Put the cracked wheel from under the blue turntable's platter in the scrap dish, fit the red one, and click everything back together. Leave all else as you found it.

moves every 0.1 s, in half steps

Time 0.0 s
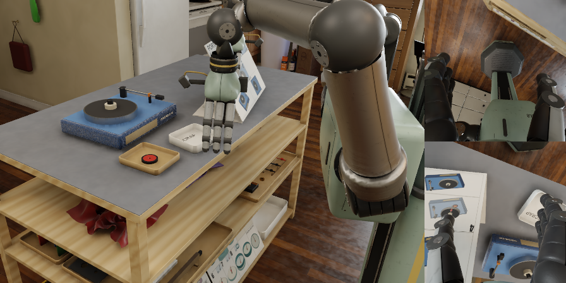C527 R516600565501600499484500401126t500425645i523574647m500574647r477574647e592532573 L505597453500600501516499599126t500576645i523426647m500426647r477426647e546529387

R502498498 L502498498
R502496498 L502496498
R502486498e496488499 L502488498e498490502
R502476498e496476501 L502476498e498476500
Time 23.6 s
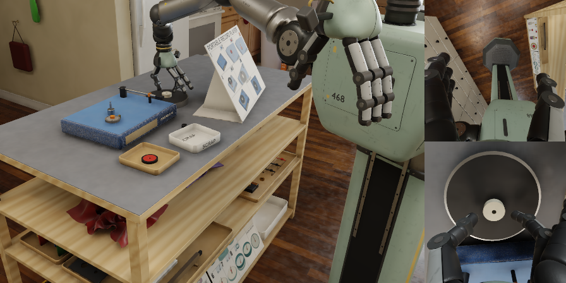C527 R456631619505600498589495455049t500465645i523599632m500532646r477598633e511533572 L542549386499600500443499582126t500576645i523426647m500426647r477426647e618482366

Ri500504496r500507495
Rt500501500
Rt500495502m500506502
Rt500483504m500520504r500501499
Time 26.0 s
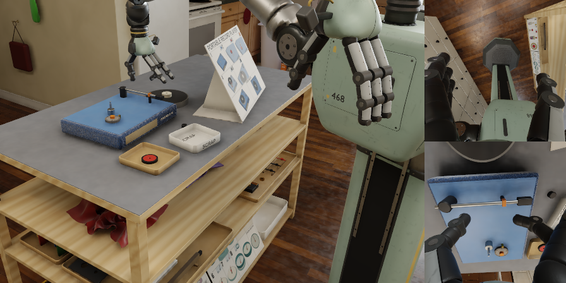C527 R440610579505600498589495455061t500453644i523603629m500532633r477600631e509516562 L542549386500600500443499582126t500576645i523426647m500426647r477426647e618482366

R471498424t500509492m500490497
R471498424t500509489m500491499
R471500426t500510487m500494499
R471502424t500510491m500496500
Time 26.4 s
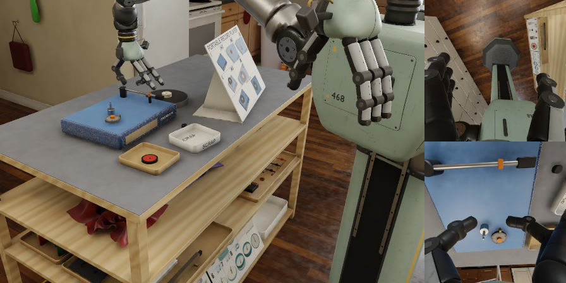C527 R433610563505600498589495455039t500466632i523603629m500522631r477600631e504516557 L542549386500600500443499582126t500576645i523426647m500426647r477426647e618481366

R471504424t500508495m500498500
R471506424t500507499
R471510424t500506500
R472516429
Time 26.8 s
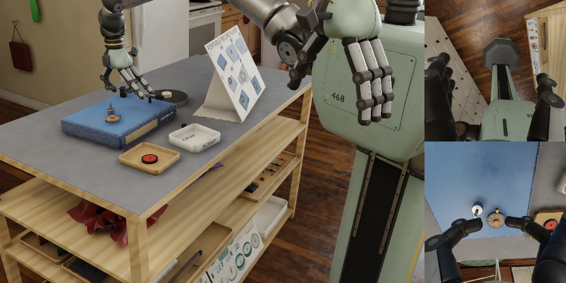C527 R426613546505600498589495455030t500474629i523603629m500521631r477600631e498517550 L542549386500600500443499582126t500576645i523426647m500426647r477426647e618481366

R473524435t500504499i500499501m500496498r500502498
R479530446t500501500i500500499m500500499
R487532467t500503500
R495530483t500502500i500499500m500497499r500502498
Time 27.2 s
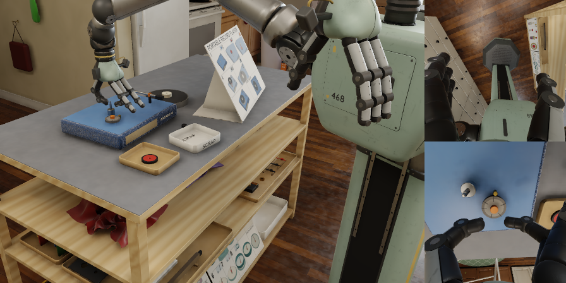C527 R422620536505600498589494455026t500476629i523600632m500520630r477600632e492520544 L542549386500600500443499582126t500576645i523426647m500426647r477426647e618481366

R501518494t500501500i500502498m500501500r500503497
Rt500501500m500498500
Rm500502501
Rr500503498
